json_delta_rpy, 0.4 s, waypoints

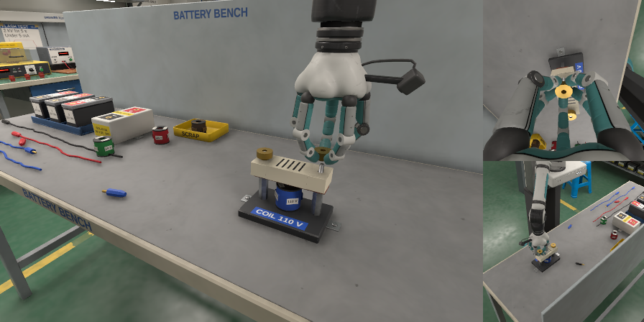R 499 -468 957, -1 0 -100, -50 87 0, 23, tips 0 -18 146, 18 -6 146, 11 16 145, -12 16 146, -18 -5 145. Base. Camera 95 -588 1128, 74 52 -42, 57 -82 -1

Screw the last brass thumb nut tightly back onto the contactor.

{"arm": {"position": {"x": 0.1, "y": -0.9, "z": -7.5}, "grip": 0.05, "thumb": {"thumb_x": 0.0, "thumb_y": 12.7, "thumb_z": -7.1}, "index": {"index_x": -18.1, "index_y": 8.7, "index_z": -11.0}, "middle": {"middle_x": -11.3, "middle_y": -15.5, "middle_z": -10.9}, "ring": {"ring_x": 13.8, "ring_y": -15.3, "ring_z": -11.1}, "little": {"little_x": 17.8, "little_y": 5.0, "little_z": -10.9}}, "base": {"forward": 0.1, "left": -0.1, "turn_left": 0.0}}
